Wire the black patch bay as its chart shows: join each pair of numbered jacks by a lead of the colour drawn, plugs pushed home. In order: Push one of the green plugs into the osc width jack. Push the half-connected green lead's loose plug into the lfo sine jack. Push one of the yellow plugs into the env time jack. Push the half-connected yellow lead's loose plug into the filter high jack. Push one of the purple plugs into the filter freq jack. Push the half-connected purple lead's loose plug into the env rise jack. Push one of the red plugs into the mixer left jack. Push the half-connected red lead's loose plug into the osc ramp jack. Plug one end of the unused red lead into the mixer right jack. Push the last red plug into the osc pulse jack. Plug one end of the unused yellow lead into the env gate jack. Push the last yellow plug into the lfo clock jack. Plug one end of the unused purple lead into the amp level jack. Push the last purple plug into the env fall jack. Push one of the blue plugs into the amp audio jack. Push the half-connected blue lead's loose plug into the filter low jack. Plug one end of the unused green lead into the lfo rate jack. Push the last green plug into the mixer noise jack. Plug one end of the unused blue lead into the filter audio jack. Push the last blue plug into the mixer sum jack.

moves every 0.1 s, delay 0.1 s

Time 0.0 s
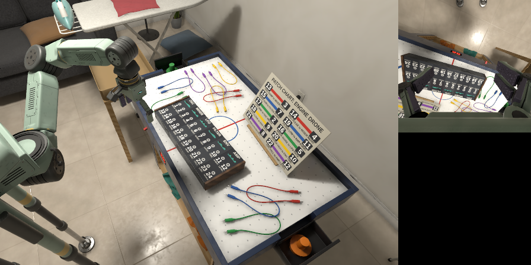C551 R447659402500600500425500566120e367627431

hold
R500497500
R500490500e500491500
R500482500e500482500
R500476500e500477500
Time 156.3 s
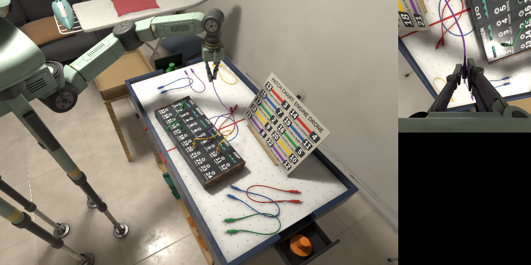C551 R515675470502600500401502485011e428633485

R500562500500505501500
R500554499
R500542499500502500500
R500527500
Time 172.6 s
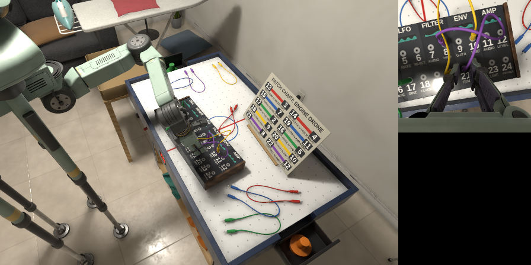C551 R500697391536593512533500406021e444638467

R494458497499500502500
R495446498499500503500
R498434499499500504500
R500431500499500505500e496473489
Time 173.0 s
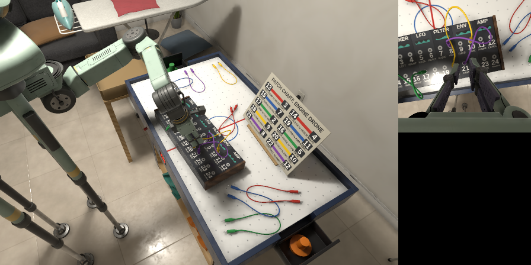C551 R498678390533594511533500406021e442630466

R501433499498500505500e497475487
R500444500499500505500e498479487
R500459500499500503500
R501473500500500502500
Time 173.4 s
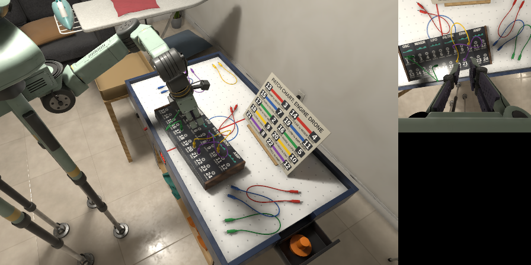C551 R498652390526596509533500406021e440620462

R501488501500500501500
hold
hold
hold
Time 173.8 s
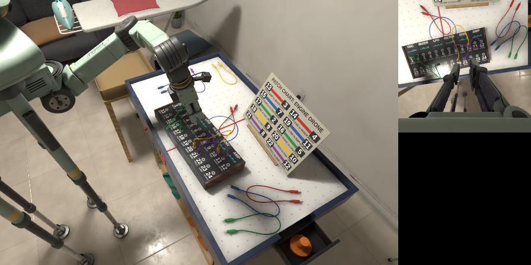C551 R498647390525596509533500406021e440617460

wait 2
B500499500
B498495500
B496489500
B493483500
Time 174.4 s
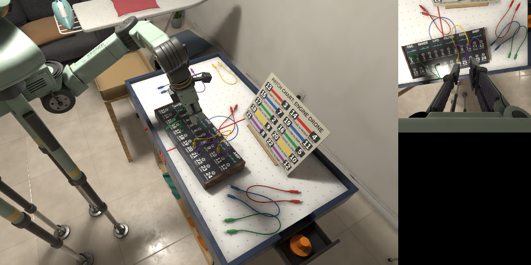C551 R499647390525596509533500406021e440617459

B491477500
B489471500
B488467500
B487464501
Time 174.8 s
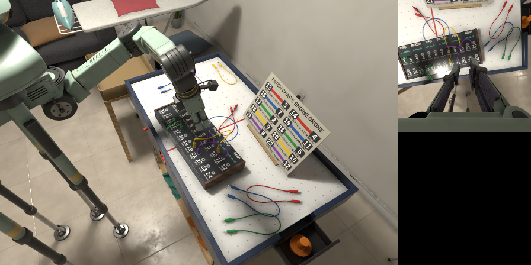C551 R504647380525596509533500406021e445617451

B485461501
B484458501
B483457500
B483455500
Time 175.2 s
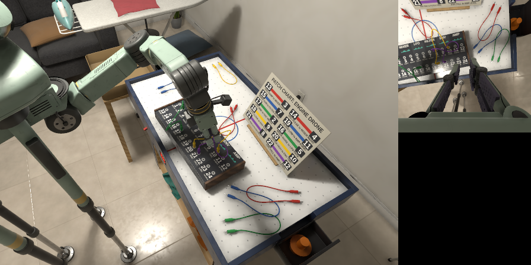C551 R512647365525596509533500406021e453617436

R500500500 B483456500
B484457500
B485459500
B486462501
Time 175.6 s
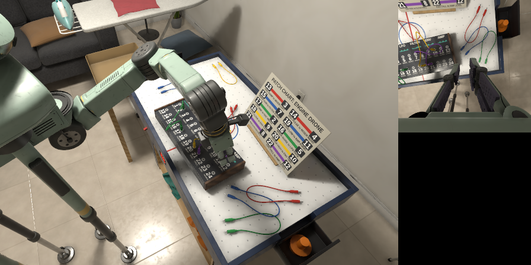C551 R522647348525596509533500406021e462617419

B487465501
B488469500
B490474500
B492479500
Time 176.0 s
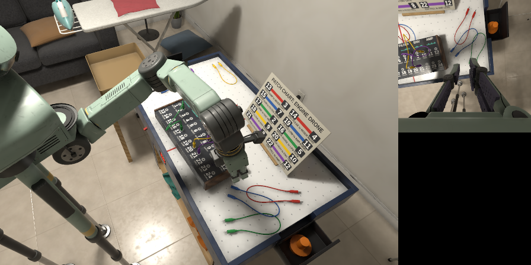C551 R529647334525596509533500406021e470617405

B494485500
B497491500
B499496500
hold
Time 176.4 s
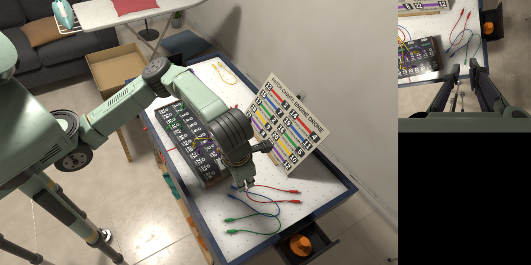C551 R532647329525596509533500406021e473617398

hold
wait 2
R500500501
R500500507501503501500
R501501515502507501500
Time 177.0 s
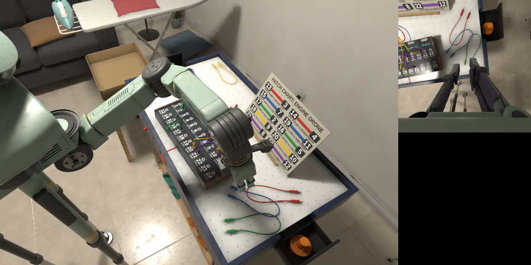C551 R532647330525596509533500406021e474617398

R502503529503514502500
R503503541504519504500
R504504556506525505500
R504504563507530506500
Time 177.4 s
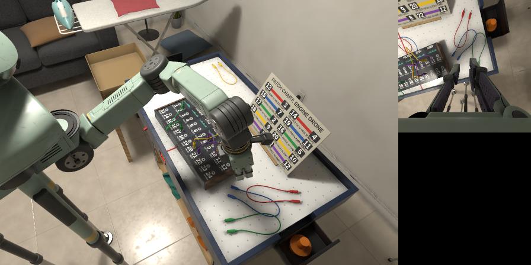C551 R532648340523597508516505401021e470619406

R504505568507532506500
R504505568506532506500e473504531
R504505570506533506500e472503529
R503504569506533506500e476504524
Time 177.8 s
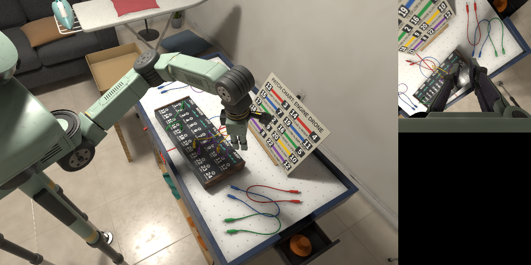C551 R534650368519598508472513405021e461623420

R503505567506533506500e475500520
R503506569506533506500e477500517
R503505570505534506500
R503505570504534506500
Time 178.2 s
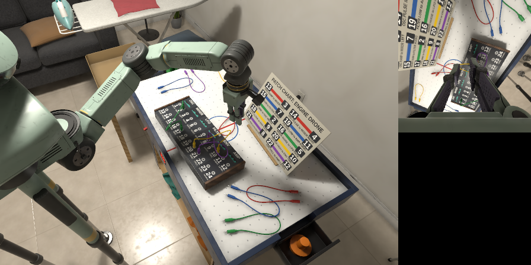C551 R535652392515599508436515425021e451624429

R503505570504534505500
R503505568504533505500
R503504568504533505500
R503506568503533505500
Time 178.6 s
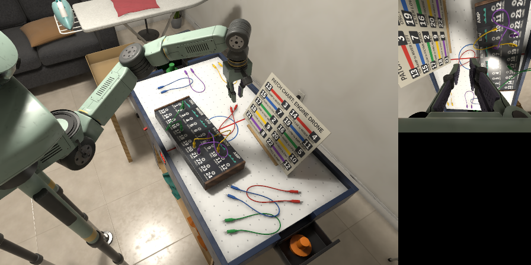C551 R536654425509599506405511470021e447627432

R504511565503531505500
R505518557503528504500
R508530544502523503500
R510542534502518503500
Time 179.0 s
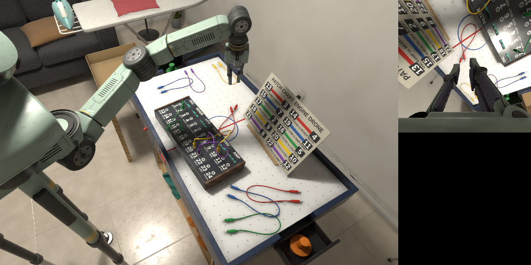C551 R537659451505600506401504513021e451629430

R512555522502513502500
R514563514502509501500
R513565508501506500500
R512559506501504500500
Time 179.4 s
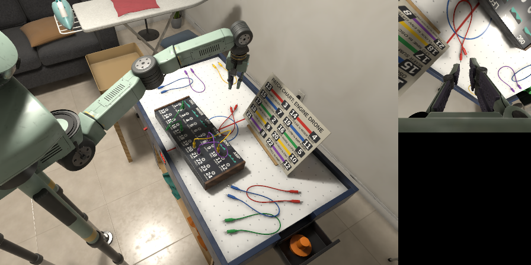C551 R541680463503600506405501532021e456638430

R510550505500503500500
R508538504500502500500
R505525503
R504515502
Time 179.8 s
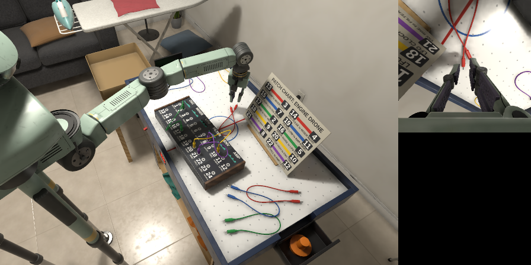C551 R545701465502600506407500537021e460649428

R502506501
hold
hold
hold
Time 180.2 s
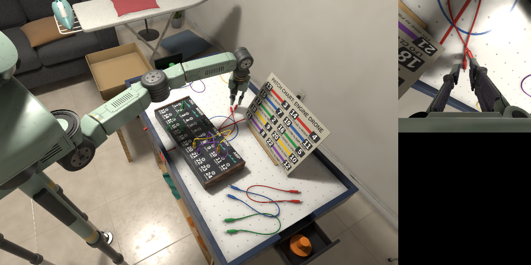C551 R546705465503600506407500537021e461651428

R502503505502501499500
R504506510505501498500
R506511516507500498500
R508514518508500497500
